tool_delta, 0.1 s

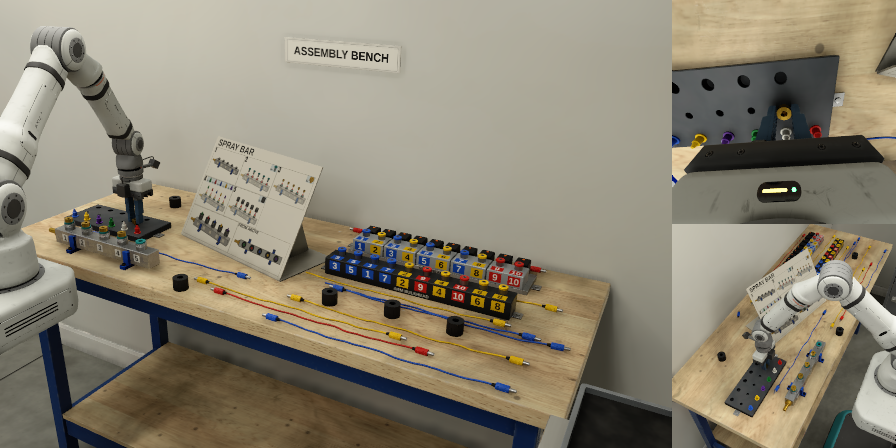R -571 703 1762, 0 100 -1, 88 0 -48, 20. Base. Camera 741, 1 38 93, 100 -1 0

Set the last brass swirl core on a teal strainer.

R485517476500500500490 B500500500
